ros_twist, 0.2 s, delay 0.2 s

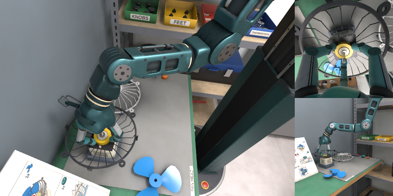R 471 198 112, 0 0 -100, -75 -66 0, 46, tips 0 -32 152, 28 16 152, -26 15 152. Base. Camera 373 426 578, -6 -63 -77, -100 0 8

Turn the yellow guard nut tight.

twist: {linear: {x: 0.000, y: 0.000, z: 0.000}, angular: {x: 0.00, y: 0.00, z: 0.00}}
gripper: {position: 0.031}
thumb: {thumb_x: 0.000, thumb_y: -0.018, thumb_z: 0.004}
index: {index_x: 0.031, index_y: 0.020, index_z: 0.010}
middle: {middle_x: -0.027, middle_y: 0.024, middle_z: 0.011}
cmd_vel: {linear: {x: 0.000, y: 0.000}, angular: {z: 0.00}}
